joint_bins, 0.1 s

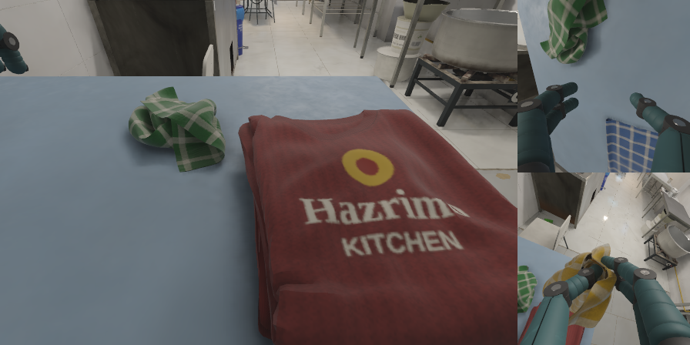R joints 112 46 -50 77 58 -94 109, 619 -126 1381, 82 -4 -57, 26 -87 42, 0, tips 0 -9 146, 12 4 148, -12 6 147. L joints 67 82 -64 136 60 -73 75, 416 254 959, 47 -1 -88, -88 1 -47, 69, tips 0 44 146, 12 -42 147, -12 -42 146. Torso joints 488. Base. Head 0 40. Camera 193 0 1055, 76 0 -64, 0 -100 0

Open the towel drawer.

128 129 129 130 128 127 129 1 128 128 128 128 128 128 128 128 128 128 128 128 130 128 127 129 141 128 128 128 128 128 128 128 128 128 128 122 127 128 128 128
